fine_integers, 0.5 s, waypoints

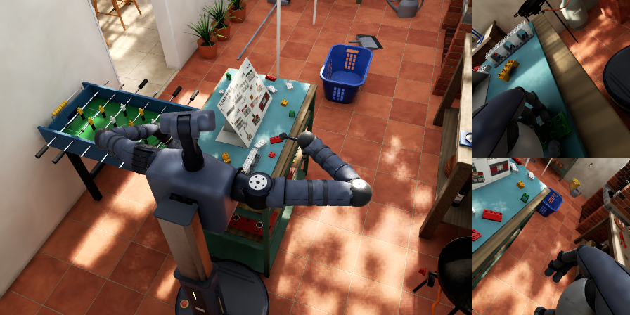R 480 -300 1114, 0 0 -100, 100 0 0, 44, tips 15 17 124, 24 77 126, 6 76 125, -10 40 66, -21 39 59. L 423 340 887, 0 0 -100, -6 100 0, 16, tips 17 -25 106, 17 -68 107, 6 -44 70, -10 -40 63, -21 -39 56. Base. Camera -663 -514 2437, 59 29 -76, 37 -93 -7
48003,-30030,111401,22221,22168,0,4416,1480,1713,12444,2372,7660,12581,612,7598,12549,-974,4032,6571,-2145,3892,5948,42294,34014,88739,939,-31371,-36,1562,1692,-2508,10618,1726,-6758,10693,636,-4383,7031,-955,-3996,6265,-2069,-3884,5633,0,0,0

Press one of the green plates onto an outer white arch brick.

48021,-30036,111393,22222,22170,-1,4445,1485,1721,12445,2369,7665,12578,608,7582,12545,-976,4038,6580,-2126,3887,5950,42321,31681,92771,782,-31189,-58,72,1702,-3309,10409,1829,-6026,10467,637,-4389,6482,-950,-3996,5862,-2053,-3959,5284,2,0,-3
